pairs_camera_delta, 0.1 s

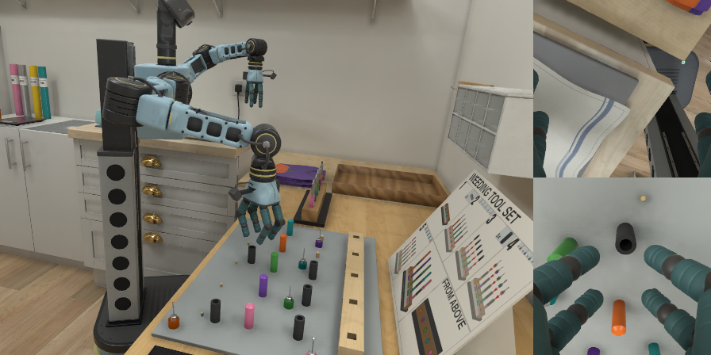R -18 130 882, -7 95 29, -70 -25 67, 30, tips 19 -23 131, 19 23 131, -19 23 131, -19 -23 131. L -56 -317 1583, -7 95 29, 21 30 -93, 112, tips 19 66 131, 19 -66 131, -19 -66 131, -19 66 131. Base. Camera 466, 6 -95 -29

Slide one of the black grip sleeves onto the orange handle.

R: position x=+1 y=-1 z=+2 grip=-1 index index_x=+0 index_y=+0 index_z=+0 middle middle_x=+0 middle_y=+0 middle_z=+0 ring ring_x=+0 ring_y=+0 ring_z=+0 | L: position x=+0 y=+0 z=+0 | base forward=+0 left=+0 turn_left=+0.0
